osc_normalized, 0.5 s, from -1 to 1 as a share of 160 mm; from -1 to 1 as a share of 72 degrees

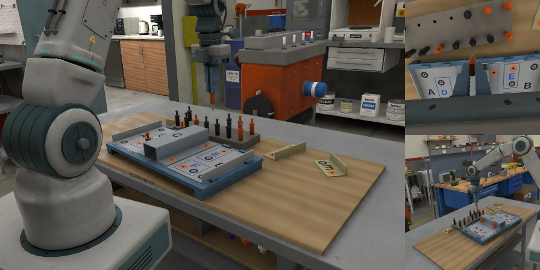R 584 -21 1044, 0 0 -100, -33 -94 0, 8. Camera -271 -437 1254, 83 44 -35, 45 -89 -5

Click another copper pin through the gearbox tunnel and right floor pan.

[-0.532, -0.134, -0.133, 0.000, 0.000, 0.000, 1.00]
